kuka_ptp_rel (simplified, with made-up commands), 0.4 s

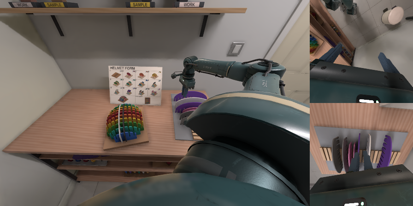R joints 67 90 -75 82 -89 82 -67, 359 -601 170, -1 0 -100, 85 -52 -1, 13. L joints 169 73 -126 119 -51 115 -131, 271 330 458, 1 0 -100, 0 100 0, 110. Torso joints 468. Base. Head -45 41. Camera 89 -60 585, 54 -54 -65, -71 -71 0

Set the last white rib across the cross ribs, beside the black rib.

R: PTP_REL {A1 -1.93, A2 1.50, A3 -0.06, A4 -11.63, A5 2.81, A6 -0.88, A7 1.14}
